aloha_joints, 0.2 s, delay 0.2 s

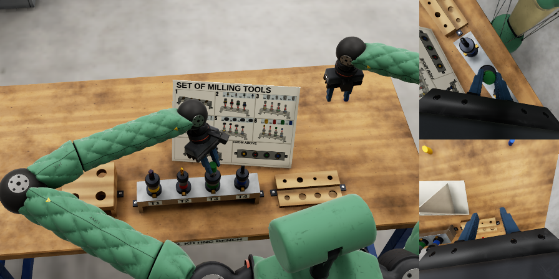R joints 124 45 -116 110 -69 81 53, 721 -203 1052, 0 0 -100, 8 -100 0, 47. L joints 114 64 -105 132 -58 80 -71, 505 218 1003, -27 -26 -93, -71 71 0, 25. Torso joints 564. Base. Camera -387 272 2426, 57 -3 -82, -5 -100 0
[1.984, 1.123, -1.836, 2.310, -1.011, 1.399, -1.235, 0.23, 2.157, 0.793, -2.023, 1.918, -1.206, 1.422, 0.926, 0.43, 0.564, 0.000, 0.000, 0.000]

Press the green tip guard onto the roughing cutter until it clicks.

[1.970, 1.124, -1.840, 2.313, -1.028, 1.389, -1.236, 0.00, 2.157, 0.793, -2.023, 1.918, -1.206, 1.422, 0.926, 0.43, 0.564, 0.000, 0.000, 0.000]
